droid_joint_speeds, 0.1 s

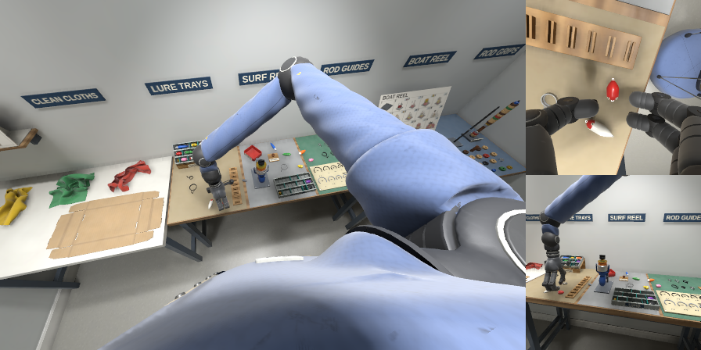R joints 83 6 -125 99 -56 -12 -5, 593 84 51, -1 0 -100, -99 -10 1, 37, tips 0 -30 158, 15 29 160, -15 29 160. Torso joints 916. Head -15 56. Camera 127 -22 937, 53 -14 -83, -26 -97 0

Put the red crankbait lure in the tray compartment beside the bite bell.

[-0.11, 0.02, -0.08, -0.13, 0.11, -0.03, -0.24, 0.79, 0.000, 0.048, 0.001, 0.000, -0.045, -0.009, 0.000, -0.051, 0.001, -0.003, 0.00, 0.00]
